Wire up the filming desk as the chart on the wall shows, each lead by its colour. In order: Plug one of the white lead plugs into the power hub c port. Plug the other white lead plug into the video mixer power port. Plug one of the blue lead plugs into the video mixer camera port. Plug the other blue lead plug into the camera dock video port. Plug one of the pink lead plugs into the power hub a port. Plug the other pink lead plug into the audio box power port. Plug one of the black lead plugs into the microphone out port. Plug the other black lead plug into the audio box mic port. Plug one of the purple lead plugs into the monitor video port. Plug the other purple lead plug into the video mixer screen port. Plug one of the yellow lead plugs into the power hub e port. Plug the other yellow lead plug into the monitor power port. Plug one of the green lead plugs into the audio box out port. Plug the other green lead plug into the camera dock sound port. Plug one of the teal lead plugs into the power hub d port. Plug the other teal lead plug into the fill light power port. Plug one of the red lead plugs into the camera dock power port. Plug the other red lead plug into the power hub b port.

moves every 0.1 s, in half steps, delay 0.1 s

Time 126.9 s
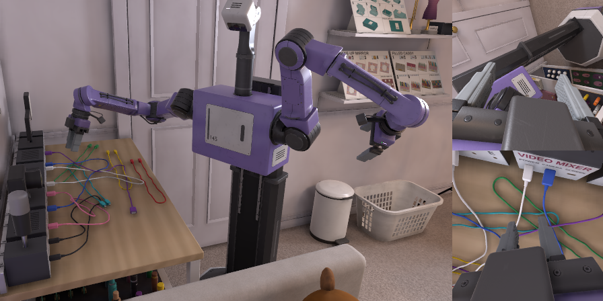C521 R354645605477594476425499566032e426620672 L607595524482567572479569430094e547527519

R620502388507446492500e473476491
R620502388508446494500e463470485
R621504389508446494500e455464478
R621504389509446495500e444454470
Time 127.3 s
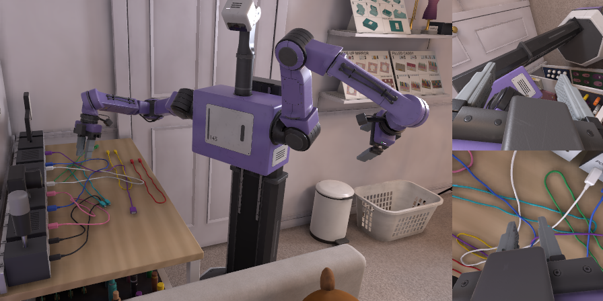C521 R371645589487596475410499544032e423617671 L607595524482568572479569430094e547527519

R621504389509446495500e435446461
R619502390509446495500
R619502390509446495500
R619502390508446498500
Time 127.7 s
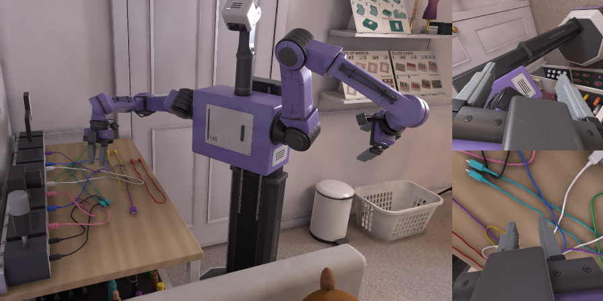C521 R388646573495597478402499518032e414609666 L607595524482567572479569430094e547527519

R619502390508448498500
R619504393508448498500
R617508394508448498500
R615514395509450500500
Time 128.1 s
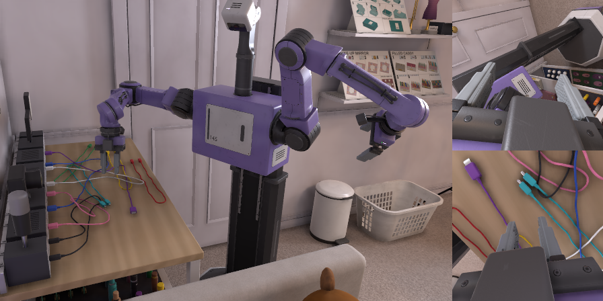C521 R406646556501598482400499492032e401594653 L607595524482567572479569430094e547527519

R606522404507458501500
R594528412504468500500
R580530428502478499500
R562528442
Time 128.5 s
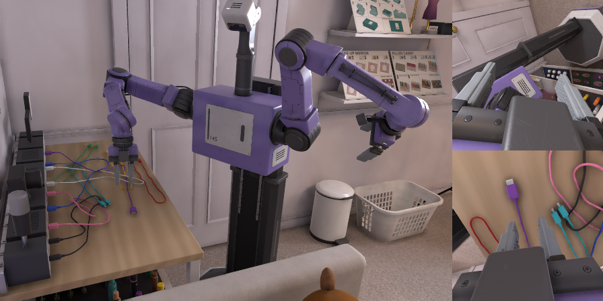C521 R421649542503599487404499471032e395578631 L607595524482567572479569430094e547527519

R541520461
hold
hold
hold
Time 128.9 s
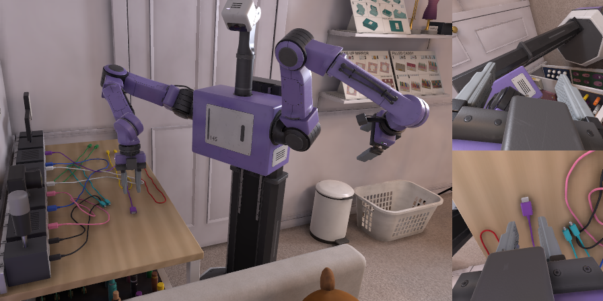C521 R427652536504599487406500467032e394574618 L607595524482567572479569430094e547527520

hold
R501524497
R503548496500498500500e494520483
R504570494
R503578492
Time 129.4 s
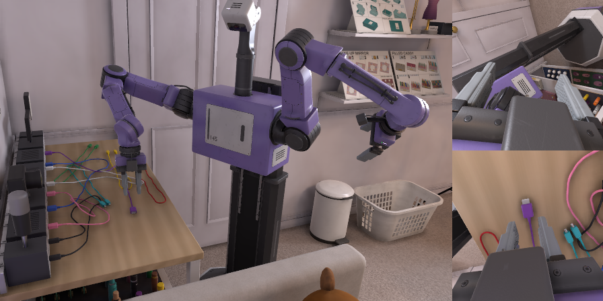C521 R428654536505599487406500467032e394574617 L607595524482567572479569430094e547527519

R503572492
R503558492
R503538496
hold
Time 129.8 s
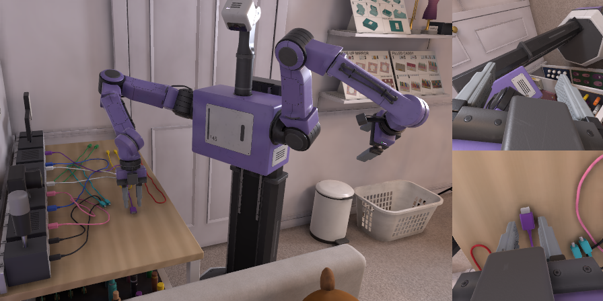C521 R428665535505599487406500466032e393578612 L607595524482567572479569430094e547527519

hold
R500502500
hold
hold
R500500500500500500467
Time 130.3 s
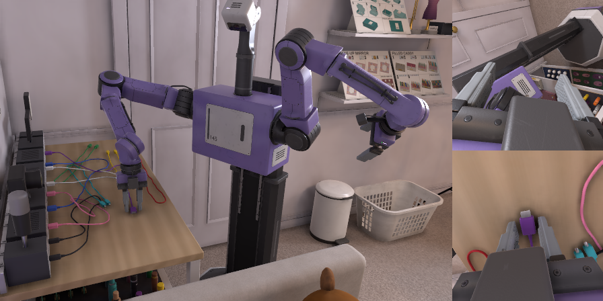C521 R428668535505599487406500466032e393579611 L607595524482567572479569430094e547527519

hold
hold
hold
R498490501
R493474504
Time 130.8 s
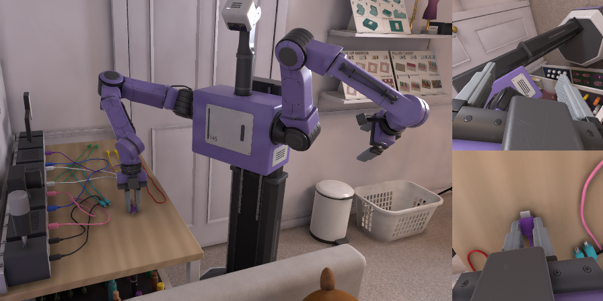C521 R428668535505599487406500466020e393579611 L607595524482567572479569430094e547527519

R488448508500502500500e501488533
R481422516500504500500e503486550
R469404527500512500500
R452398542500522500500
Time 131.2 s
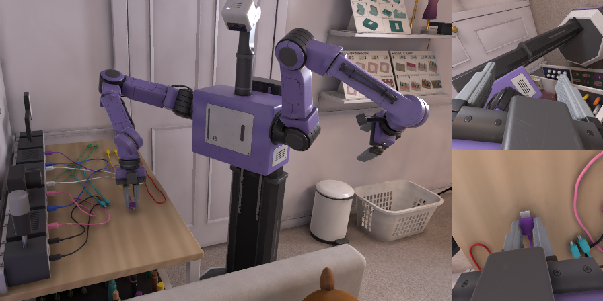C521 R427662535504599486406500467020e393577615 L607595524482567572479569430094e547527519

R430412560502534499500
R409440577502542499500
R395466589502548499500
R388486597502552499500
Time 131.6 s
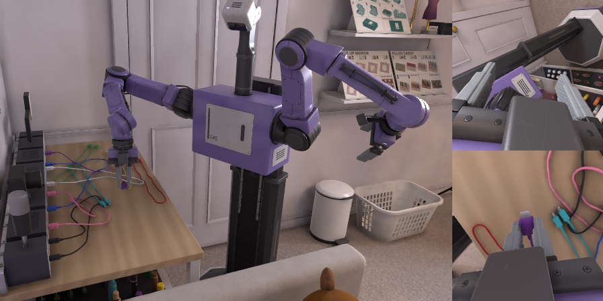C521 R418648543503599486402500480020e395577630 L607595524482567572479569430094e547527519

R385496601502554499500
R386502602503554501500
R385502601503554501500
R385502601503554501500
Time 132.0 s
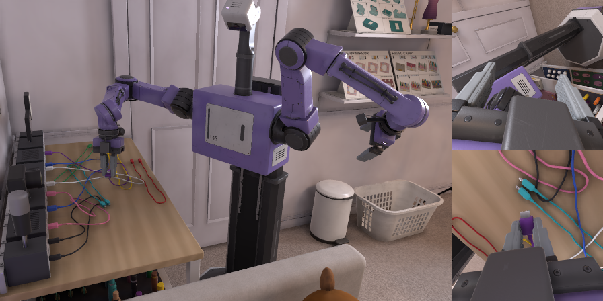C521 R401646557500599485400501506020e400590649 L607595524482567572479569430094e547527519

R383502602503554501500
R382502604503556501500
R382502604503556501500
R381502605503556501500
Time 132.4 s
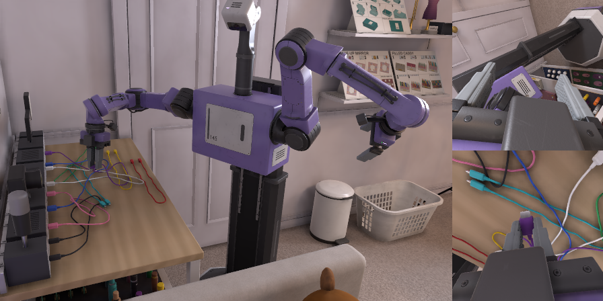C521 R384646571496599486406501533020e407604660 L607595524482567572479569430094e547527519

R382502604501554502500
R382502604501554502500
R382502604501554502500
R382500604503556501500
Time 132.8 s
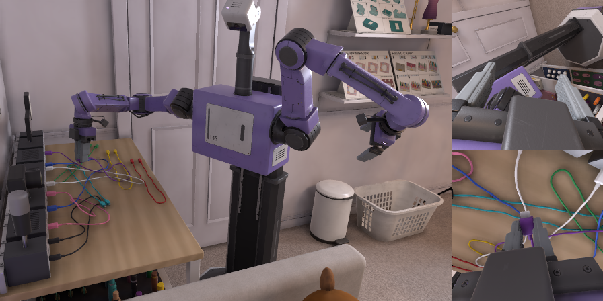C521 R367646586492599488418501558020e412610664 L607595524482567572479569430094e547527519

R382500604502556499500
R382500604501556502500
R384508599501552502500
R389522592501546502500
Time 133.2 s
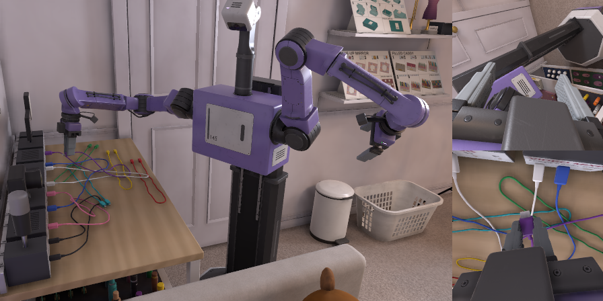C521 R350646601490599491437501578020e413610665 L607595524482567572479569430094e547527519

R402542572501538502500
R423562548501528502500
R445568523e483492484
R464566509
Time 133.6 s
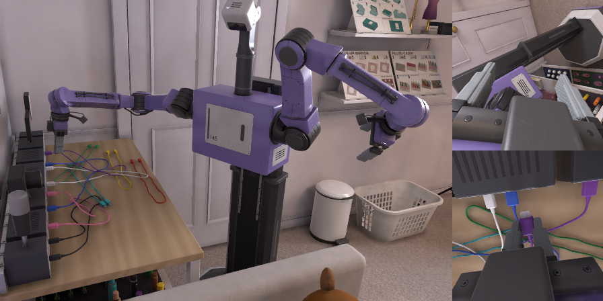C521 R335651613488599493455501589020e411607663 L607595524482567572479569430094e547527519

R479550502501504502500
hold
R496514500
hold
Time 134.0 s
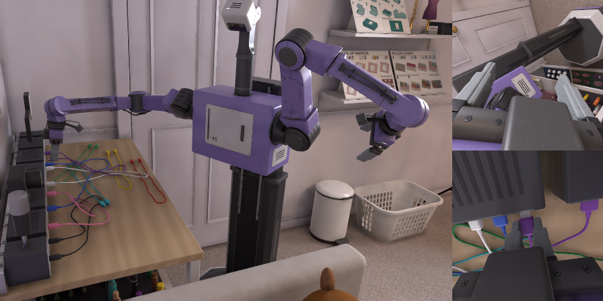C521 R330660614487599494459500591020e409606661 L607595524482567572479569430094e547527519

hold
hold
R495502498
R488502495502500499500
R485502492
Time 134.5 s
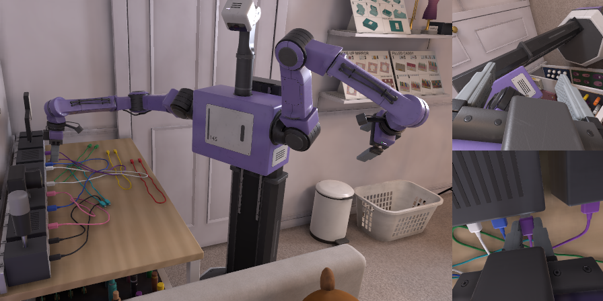C521 R330660614487599494459500591020e409606661 L607595524482567572479569430094e547527519

R482500491
R482500491
R482500491
hold
